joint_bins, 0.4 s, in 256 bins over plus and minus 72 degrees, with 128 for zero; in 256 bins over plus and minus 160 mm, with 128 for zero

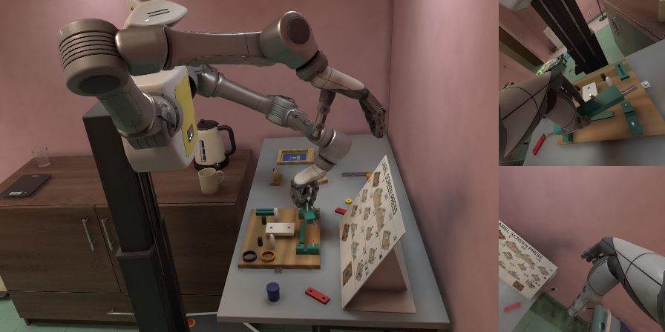R joints 2 128 10 123 103 -49 45, 536 -412 555, 0 0 -100, 100 0 0, 104, tips 9 -10 133, 25 112 135, 7 113 135, -11 113 131. L joints 55 22 -61 96 96 -98 -88, 465 -8 130, 0 0 -100, 98 19 0, 12, tips 15 -31 134, 19 -71 135, 7 -48 68, -11 -47 60. Torso joints 909. Base. Camera 399 -1259 922, -7 89 -45, 99 3 -11

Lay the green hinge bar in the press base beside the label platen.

128 128 128 128 128 128 128 255 128 128 128 128 128 128 128 128 128 128 128 128 132 118 112 113 125 127 100 0 129 128 128 128 127 128 128 128 128 128 128 128 128 128 128 128
